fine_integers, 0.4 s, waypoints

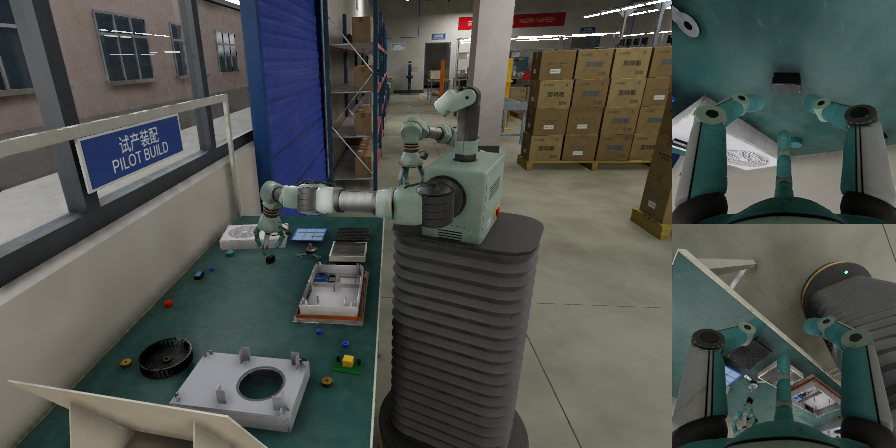R 324 -344 1047, 0 0 -100, -62 78 0, 53, tips 0 -34 147, 30 17 147, -30 17 147. L 723 118 884, 27 -4 -96, -47 87 -17, 52, tips 0 34 146, 29 -17 146, -30 -17 146. Base. Camera -269 1241 1545, 48 -80 -36, -86 -50 -3
32373,-34429,104730,-10395,29617,-27,5254,0,-3405,14678,2995,1684,14653,-2998,1687,14652,72323,11753,88350,-7269,27881,-1564,5247,0,3442,14635,2945,-1714,14631,-2963,-1708,14635,0,0,0

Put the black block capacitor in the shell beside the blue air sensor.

32388,-34437,104722,-10400,29620,-41,5256,0,-3420,14683,2965,1739,14720,-2966,1739,14720,72127,11958,84649,-7267,27877,-1562,5366,0,3439,14639,2951,-1727,14625,-2990,-1788,14651,-9,11,1
